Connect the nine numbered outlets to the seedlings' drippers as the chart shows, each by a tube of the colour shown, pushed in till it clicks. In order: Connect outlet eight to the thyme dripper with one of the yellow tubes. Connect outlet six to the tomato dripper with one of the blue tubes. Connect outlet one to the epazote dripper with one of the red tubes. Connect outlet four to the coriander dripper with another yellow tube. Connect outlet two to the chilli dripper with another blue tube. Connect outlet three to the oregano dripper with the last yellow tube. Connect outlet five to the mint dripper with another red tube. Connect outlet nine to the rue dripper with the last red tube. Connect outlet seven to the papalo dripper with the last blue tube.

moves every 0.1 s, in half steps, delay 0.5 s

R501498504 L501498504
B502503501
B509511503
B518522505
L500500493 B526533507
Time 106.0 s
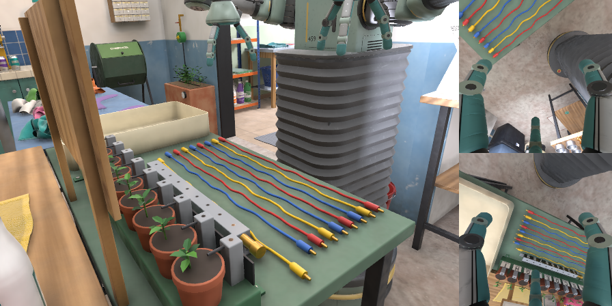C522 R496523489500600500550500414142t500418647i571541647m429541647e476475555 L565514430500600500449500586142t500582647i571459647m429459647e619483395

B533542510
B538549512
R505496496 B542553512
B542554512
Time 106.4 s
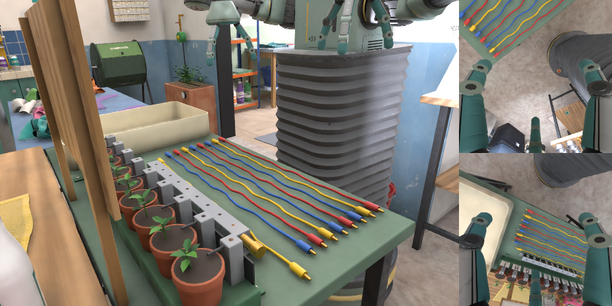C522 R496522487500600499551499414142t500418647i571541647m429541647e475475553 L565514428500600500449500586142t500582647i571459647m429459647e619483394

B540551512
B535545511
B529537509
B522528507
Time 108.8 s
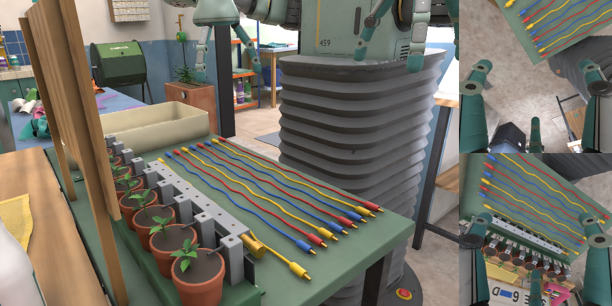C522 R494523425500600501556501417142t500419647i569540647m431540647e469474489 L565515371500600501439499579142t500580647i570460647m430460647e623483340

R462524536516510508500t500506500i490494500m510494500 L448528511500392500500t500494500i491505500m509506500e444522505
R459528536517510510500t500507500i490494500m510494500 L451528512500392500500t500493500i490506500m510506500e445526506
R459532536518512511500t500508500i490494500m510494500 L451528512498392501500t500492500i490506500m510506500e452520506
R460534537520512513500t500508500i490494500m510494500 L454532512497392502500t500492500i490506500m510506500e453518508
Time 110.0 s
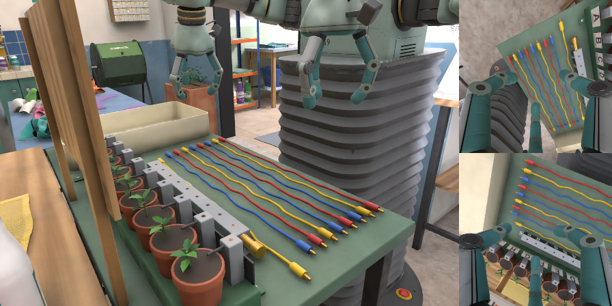C522 R477534439490597524543526414073t500449647i536520647m464520647e467474494 L539528375500600497425498434072t500551647i535480647m465480647e595491341

R480540517509506506500t500513500i495497500m505497500 L460560510481394504500t500487499i494503499m506503499e436510525
R484532515508506504500t500513499i496498499m504498499 L460562510481400504500t500487500m504502500e435518526
R487526512505504504500t500505500i497498499m503498499 L462564509484410505500t500497499i494503498m506503498e439526526
R493518510t500509496i485491492m515491492 L473548508488438504500t500485493i478513487m522513487e457526520
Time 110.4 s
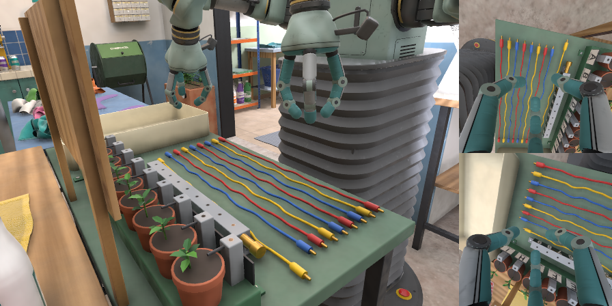C522 R471541444486593534537537415045t500462647i523514647m477514647e467476493 L532535377503599488475489404044t500537647i523487647m477487647e586490344

R498510507t500503500i499500500m501500500 L486528505t500497499i499501499m502501499e477518512
Rt500507497i492496496m508496496 Lt500486495i487507492m513508492
Rt500515493i484491489m516491489 Lt500505504i507494505m492494505
Rt500499501i502501501m498501501 Lt500499500i497501499m502500499
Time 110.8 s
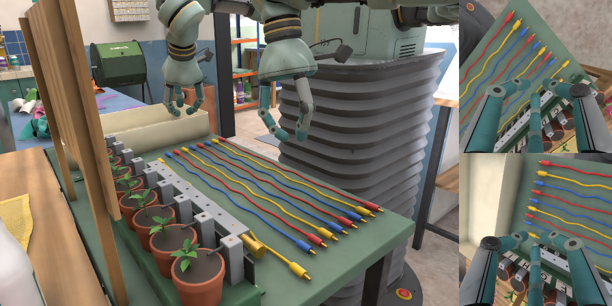C522 R467549447485590541532544416020t500480646i514508647m485508647e467479491 L525546378511597480537477410020t500520647i515491646m486492647e576491348

Rt500496504i507505504m493505504 Lt500505503i507495504m493495504
Rt500495504
Ri505504502
R502496503 L502496503t500501501m497498501
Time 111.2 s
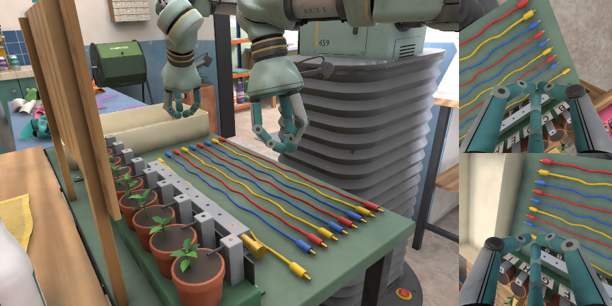C522 R467551448484590542531545416005t500486644i507504644m493504644e467481491 L522551378514597479555474421000t500510643i506497642m494498642e571493350

Rm499501500 L502494503
hold
hold
R501496502
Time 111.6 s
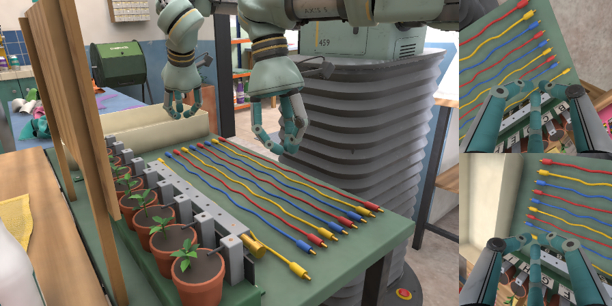C522 R467551448484590542531545416012t500485647i512507646m488507646e467481491 L522551378514597479555475421012t500515646i512493646m488494646e571493350

hold
hold
R500510513504498502500 L508510491494500495500
R498524524509494506500 L514526482487500490500
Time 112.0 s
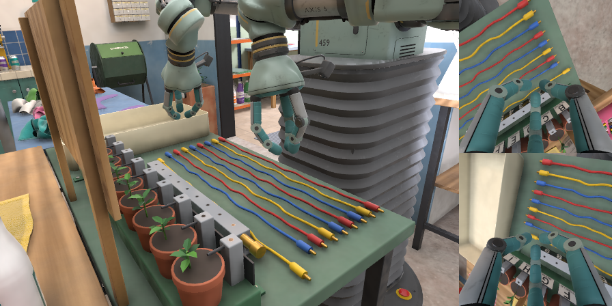C522 R467551448484590542531545416015t500485647i513508646m487508646e467481492 L522550379514597479555475421015t500516647i513492646m487492647e571493350

R495542536517488510500 L520544470474500482500e475486516
R495556544524482512500 L522556466465500476500e455480526
R495568546530476517500 L524564465456500471500e434472542
R496576545534472519500 L523568468453500468500e418478557
R497582540534472519500 L520576473453500468500
R498578531532476516500 L515576476454500469500
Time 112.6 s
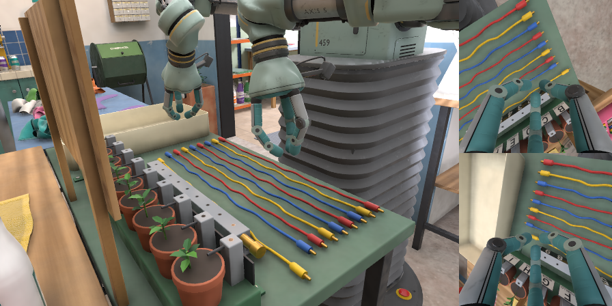C522 R466552449483589543532546417015t500485647i513508646m487508646e467481492 L523552377516596477555472421015t500516647i513492646m487492647e571493350

R500568520524482512500 L511570484465500476500
R501556512516488508500 L508562491475500484500
R502538506 L506540498487500492500
L503520500
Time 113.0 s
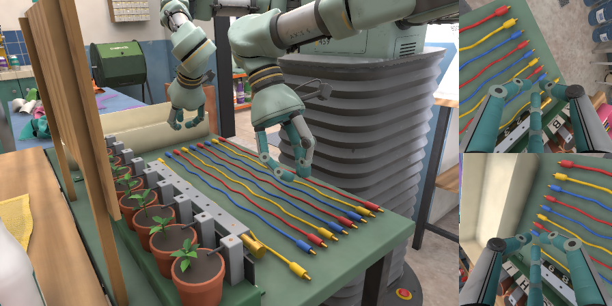C522 R465562456471580553536560429015t500485647i513508646m487508646e468485488 L527562371529586458549448430015t500516647i513492646m487492647e562490355

hold
hold
hold
R504506512501500502500 L513508498499500498500
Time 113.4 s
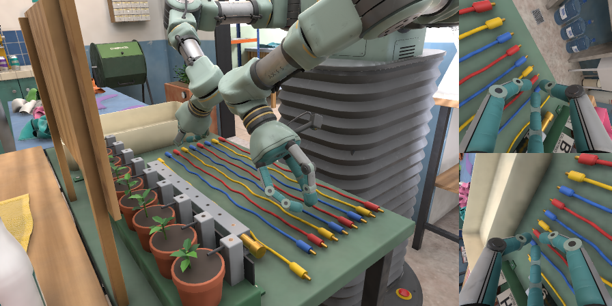C522 R464573461459568560539573444015t500485647i513508646m487508646e471493480 L529573367541569441540428443015t500516647i513492646m487492647e551494365

R507516522502498503500 L525518496498500497500
R507528530504498505500 L532530496495500496500
R508532527505498504500 L529536496495500496500
R506532518 L522536499
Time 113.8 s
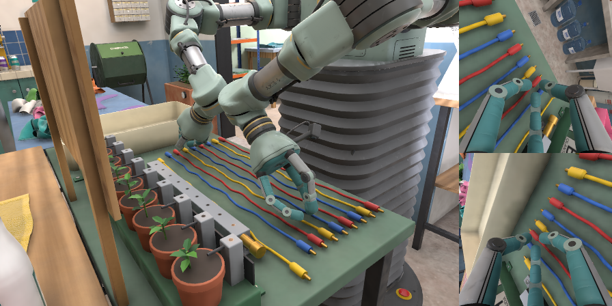C522 R464576461458567561539574445015t500485647i513508646m487508646e471495479 L529576367542567439539426445015t500516647i513492646m487492647e549497366

R504528512 L513530500
R504520505 L506520501
hold
L504506499i500498501
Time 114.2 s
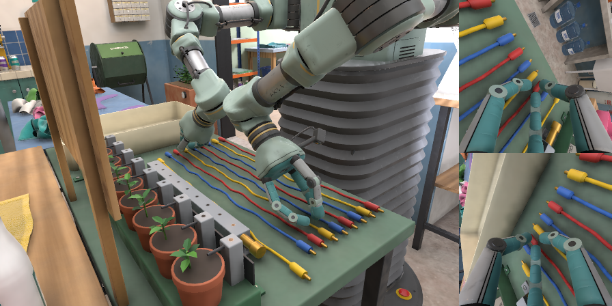C522 R465579464456566561538575446015t500485647i513508646m487508646e471496479 L533579367543566438538425446015t500516647i513492646m487492647e550498366

Ri501502501 Li500497501m500496501
Rm500503501 Li500496501
Ri501503502 Li500495501m500495501
Ri501504502m500504501 Lm500494502
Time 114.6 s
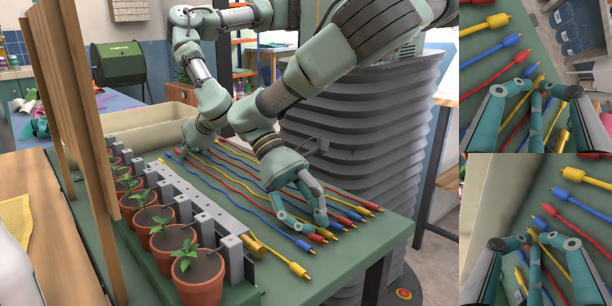C522 R465583465456565562537576447014t500485647i513506646m487506646e471500479 L534583367543565437537424447014t500516647i513495646m486495646e550502366

Rt500506500i496500501m504500501 Lt500495500i496499501m504498501
R501506504i495499500 L503508498m504499501
Rt500506500i494499500m505499500 Lt500495500i495500500m506500500
Rt500506500i494499500m506499500 L505508496t500495500i494501500m506500500
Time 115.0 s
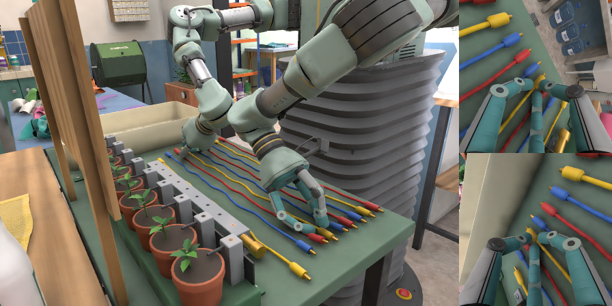C522 R466583465456565562538576447013t500485647i513505646m487505646e471500479 L534583367543565438537424447014t500516647i513495646m486495646e550503366

R499504506t500501500i494499500m506499500 Lt500499500i494500500m506500500
Rt500500499i494499500m506499500 Li494500500m506500500
Ri493498499m507498499 L506506498499498498500t500500499i493501500m506500500
R499504506501500502500t500503498i496500498m504500498 Li498498499m507501499
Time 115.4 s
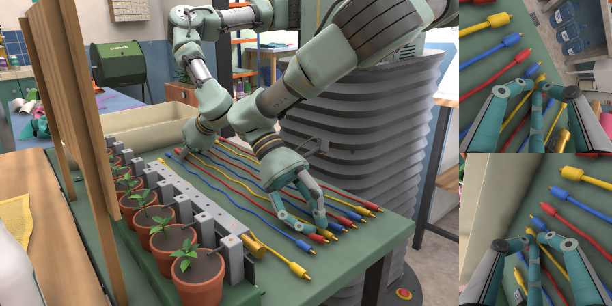C522 R466583465456565562538576447007t500489647i511504647m488504647e471501479 L534584367543565438537424447009t500512647i512496647m488497647e550503366

Rt500509497i489496494m511497494 Lt500493497i491502496m509502496
Rt500509497 Lt500491496i489502494m510502494
hold
R498494507496502498500 L508490497502498503500
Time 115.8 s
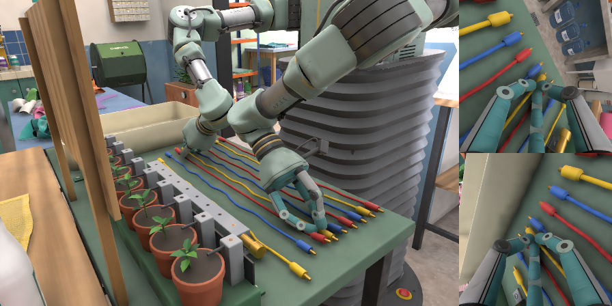C522 R466584465456565562538576447003t500489647i508503648m491503648e471501479 L534584367543565437537424447004t500512647i509498647m491498647e550503366

R498476507488504494500 L506466495509496508500i490502495
R498454507473508488500 L506434495520492520500
R499432506458514481500m510496494 L502404499531488532500t500495498
R500422503446516475500 L496390505540484543500
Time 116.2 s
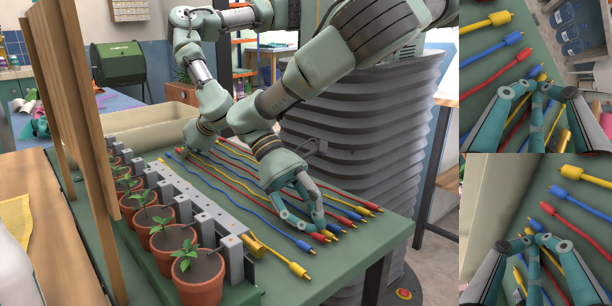C522 R466584465455565562537576447000t500492647i508502648m492502648e472501479 L534584367544565438537424447001t500510646i508499647m493499647e550503367

R497420500440520473500 L490390510544482549500
R494426492437520472500 L481398512547480552500
R490432487434520472500 L474406515547480552500
R490440483434520472500 L464414519548480551500
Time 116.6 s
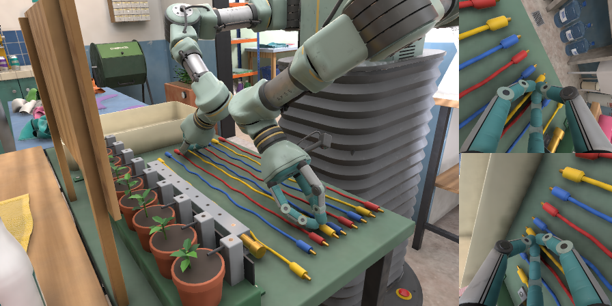C522 R465580465459571557539571441000t500493647i507503648m492503648e469499483 L534579366541571443543429444000t500508646i508497647m492497647e553500363

R490444480434520472500 L458420527548480551500
R491448474434520472500 L448424534550480553500
R490450470434520472500 L440430543548480554500
R491454462434520472500 L426436555547480552500
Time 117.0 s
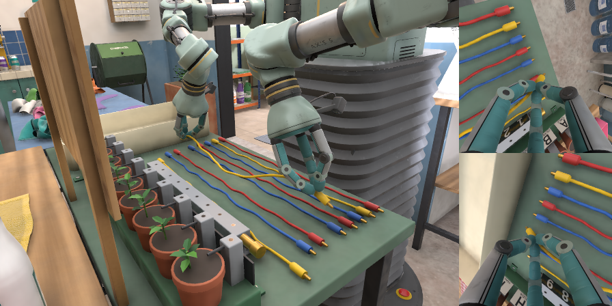C522 R465569464476591534540541418000t500493647i507503648m492503648e463492505 L532563368524591466564459435000t500508646i508497647m492497647e571491350

R491458454437520472500 L412442569547482552500
R492466446444518475500 L397452583542484546500
R494474442456514481500 L388462594535488536500
R498482437470510487500 L381476597522492523500
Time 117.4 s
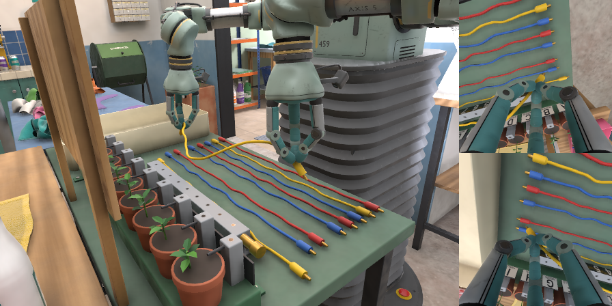C522 R464562460491599505534508406000t500493647i507503648m492503648e462496527 L525552373502599489576491436000t500508646i508497647m492497647e585493344

R498490434 L373486598512496513500
R498494434493502498500 L365494584
R492496433 L356496568
R486500435 L350500547
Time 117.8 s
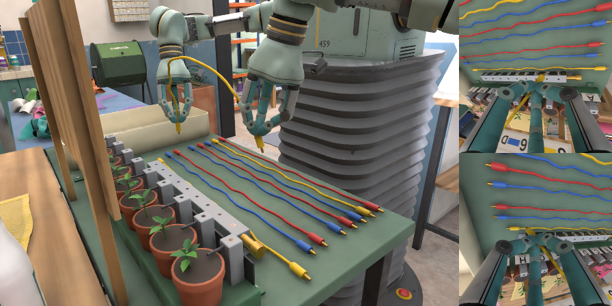C522 R463555452504596471523471407000t500493647i507503648m492503648e464503539 L511543383474596513580529447000t500508646i508497647m492497647e587502344

R483508438 L344504529
R481522444 L354514509
R478536454 L367524490
R479550466 L398532477
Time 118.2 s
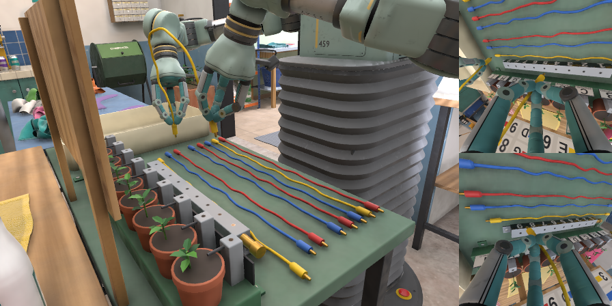C522 R462553440508591459516458411000t500493647i507503648m492503648e464507536 L488540400464591522578542454000t500508646i508497647m492497647e570506352

R485556476 L431536474
R490548487 L464532479
R498530494 L488520487
hold
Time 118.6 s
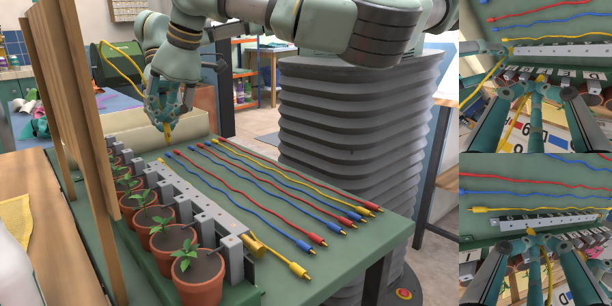C522 R459555430508591458517458411000t500493647i507503648m492503648e463508526 L463541404464591522578542454000t500508646i508497647m492497647e551504366

R503502500
hold
hold
hold
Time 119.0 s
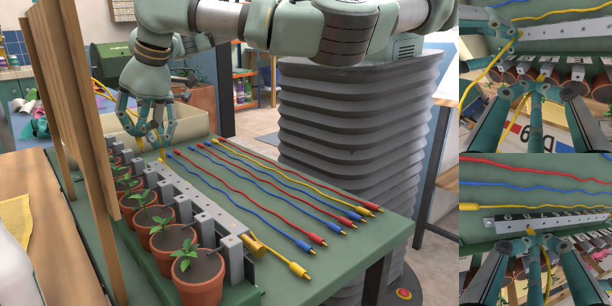C522 R456564427508591459517458411000t500493647i507503648m492503648e463513521 L451547401464591522578542453000t500508646i508497647m492497647e542504376

hold
R504496499
R504494499e500492493 L506496498
hold
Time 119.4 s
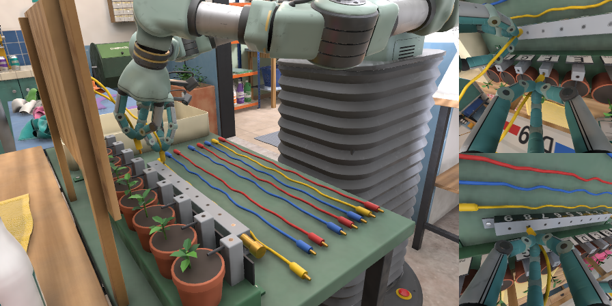C522 R456565427508591458517458411000t500493647i507503648m492503648e463514521 L451548401464591522578542453000t500508646i508497647m492497647e542505376

hold
hold
hold
hold
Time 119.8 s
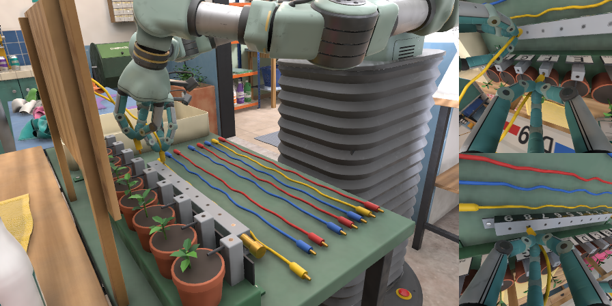C522 R456565427508591458517458411000t500493647i507503648m492503648e463514521 L451548401464591522578542453000t500508646i508497647m492497647e542505376

R504502495 L498502501
R503506490 L494506502
R502508486 L490510503
R502510486 L488512501
R500508487 L491510502
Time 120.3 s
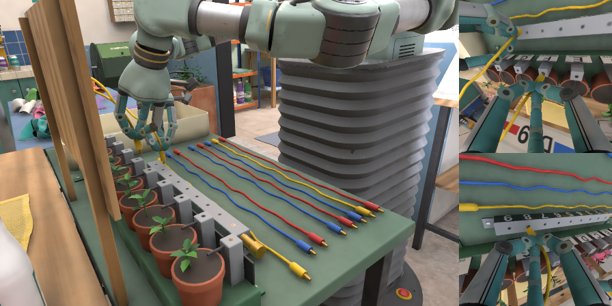C522 R456565426508591458517458411000t500493647i507503648m492503648e463513521 L451548400464591522578542453000t500508646i508497647m492497647e542504376

R500508490 L496508501
R500506493 L497506500
R501506494 L499506498
R500506497 L500508497
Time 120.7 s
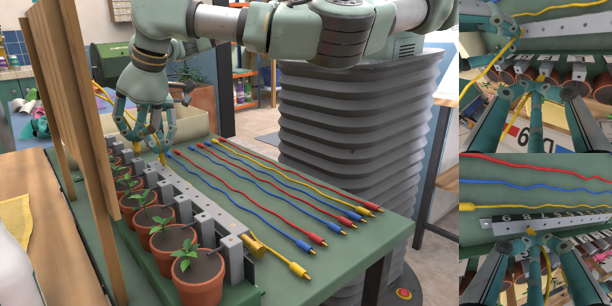C522 R456566425508591458517458411000t500493647i507503648m492503648e463513519 L450549400464591522578542454000t500508646i508497647m492497647e541505377

R501510502 L506510498
R503516510 L514516495
R505522516 L522522493
R505522516
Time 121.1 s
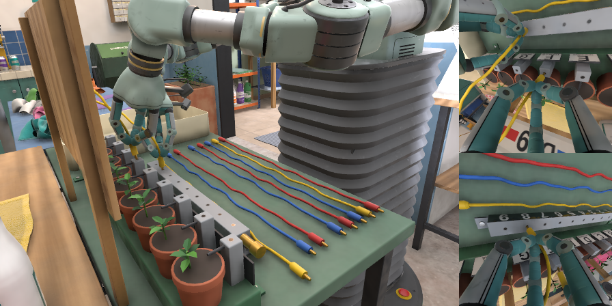C522 R455568423508591458517458411000t500493647i507503648m492503648e464514518 L448551401464591522578542453000t500508646i508497647m492497647e540505379

R504518512 L516518495
R503516508 L508516497
Rm510494495
hold
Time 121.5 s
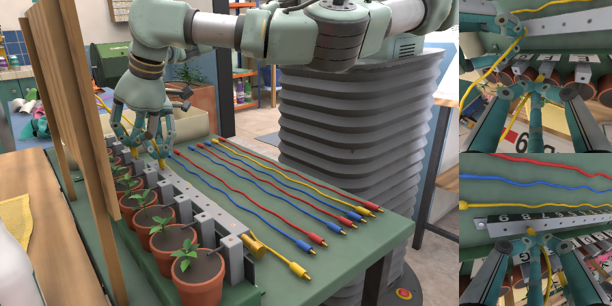C522 R455569424508590458517457411000t500494646i507504648m492504648e464515517 L449552400463590522577543453000t500507646i508496647m493496647e540506379

hold
hold
R502518503516500501500 L502518499492498486500
R502522503528500504500 L502522499486498475500
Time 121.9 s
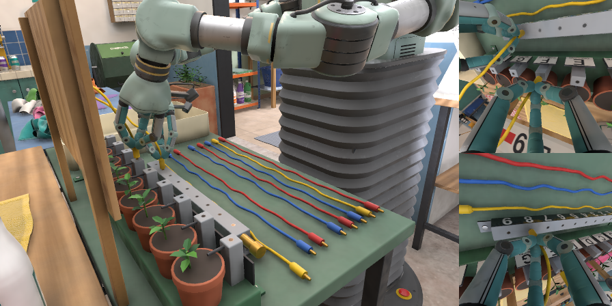C522 R455570425507590457517457411000t500494646i507505648m492505647e464516519 L451553400462590522577543453000t500507646i508496647m493496647e542508377

R504526502539500506500 L500526500481500464500
R503530500542500506500i490493494 L500532500480500463500
R501538502534500505500 L502538499483500470500
R502538503 L504538499
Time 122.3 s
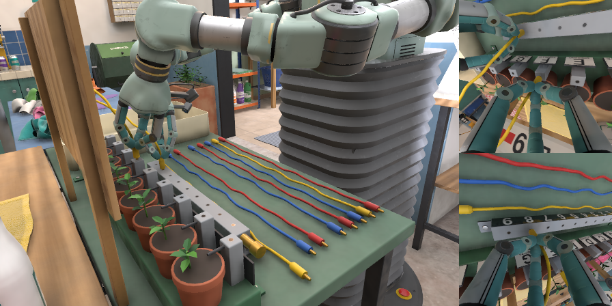C522 R455570425508590457517457412000t500494646i507505648m492505647e464516519 L451553400462590522577544453000t500507646i508496647m493496647e542508377

R504540505 L506540498
hold
hold
hold
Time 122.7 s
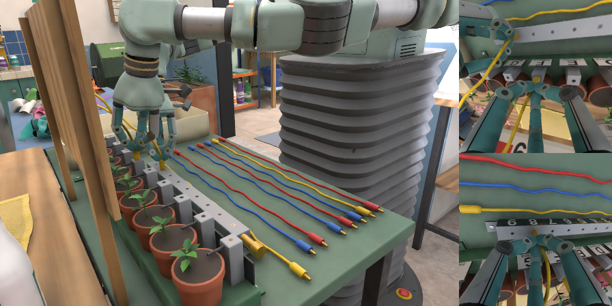C522 R455571425505596473518473406000t500494646i507505648m492504647e463511512 L450554400477596514582527450000t500507646i508496647m492496647e535501386

hold
R502510503i490494495m510495495 L503506498t500498499i490506496m510505496
R502486503t500499499i495497497m505498497 L506480498t500502500i495503497m506502497
R504478512t500493500i502501499m499501499 L516474498t500507501i502499499m499498499
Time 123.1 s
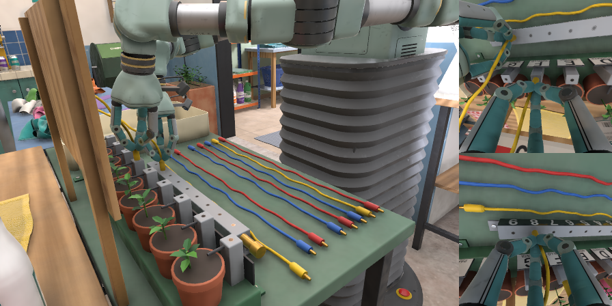C522 R455571425503597477519477405000t500494646i507505647m491504647e464510508 L450554400480597511583523449001t500506645i508495647m491495647e532499392

R506476525t500491500i506503499m495503499 L534472499t500509501i505497499m496497499
R515476536t500492501i506503499m495504500 L561470512i504496499m495496500
R524474542502498503500 L586470528499500498500
R534470539513494508500i502501500 L604460542491504492500m498499500
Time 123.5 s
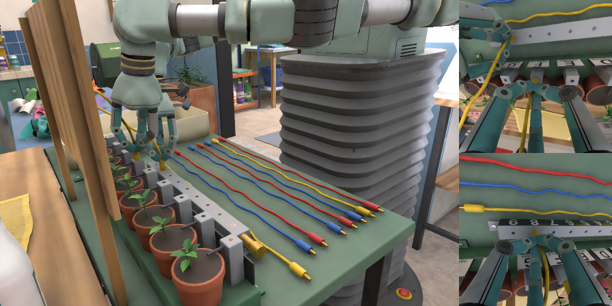C522 R455571425503597477519477404000t500494646i508505647m491505647e464510508 L451554400481598510583522449002t500506645i509495647m490496647e532499392

R535464536524488512500 L618450547483510480500
R532464536538482517500 L630448527472516469500
R526470541546478521500 L642460499467520462500
R514484542551474524500 L642486459463520458500i499501500
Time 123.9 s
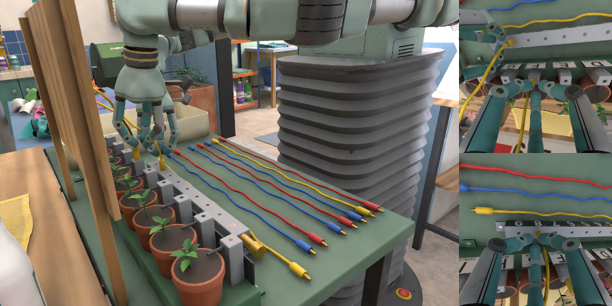C522 R455569428504598480518479404011t500486646i512507646m488506646e463507510 L453552399482598510584520450012t500514646i512493646m488494646e535497386

R504498542552474526500 L632510426463520458500
R492512539551474524500 L615536401463520458500
R484520535548476524500 L602554386463520458500
R481526532547476522500 L591568381464520459500
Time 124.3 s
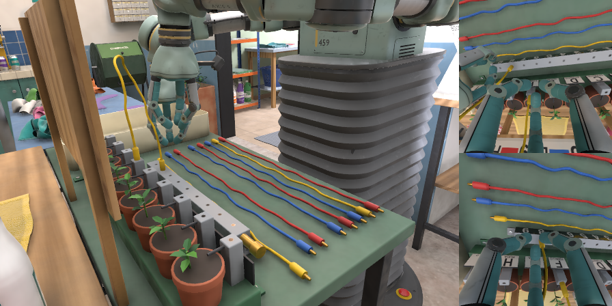C522 R461563435499600492526493404016t500484647i514508646m486508647e462501511 L473544406492600501583507444016t500515646i514492646m486493646e541492376

R480528530545478524500 L587576382466518461500
R483532530545478524500 L583582387467518462500
R483532530544478522500 L581588391465518464500
R485534526543478520500 L572588403466518465500
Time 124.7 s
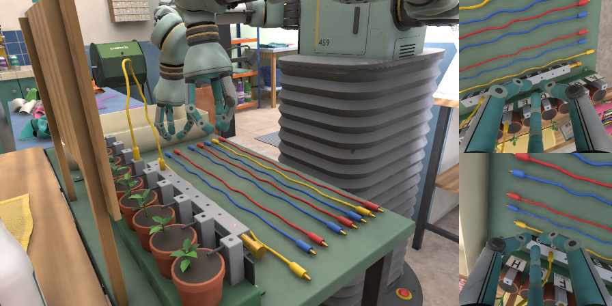C522 R460563443484597519538523410016t500484647i514508646m486508647e463491502 L494546394513597480574477437015t500515646i513492646m486493646e546483370

R487534522540478520500 L560586417468516467500
R490530517536482518500 L543578440473514470500
R494526512529484516500 L530568463476512475500
R498516507520490510500 L517546482485510484500
